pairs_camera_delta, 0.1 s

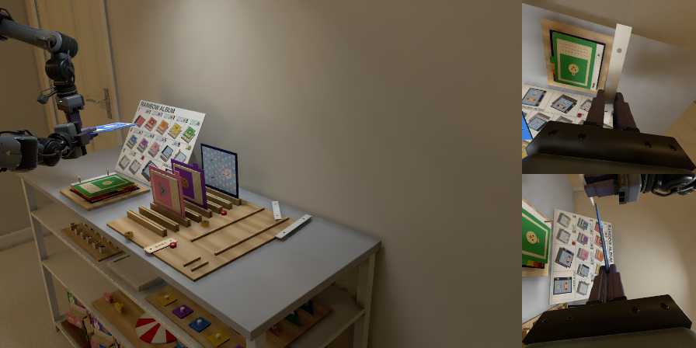R -509 -124 1259, 21 -33 92, -13 -94 -30, 5. L -641 -153 1462, 8 91 41, -74 -22 63, 19. Base. Camera 555, -1 -94 -34

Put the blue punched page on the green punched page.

R: position x=+1 y=+0 z=-1 grip=-5 | L: position x=+1 y=+1 z=-1 rotation rx=+0.0 ry=+0.0 rz=+0.0 grip=-4 | base forward=+8 left=+33 turn_left=-1.7
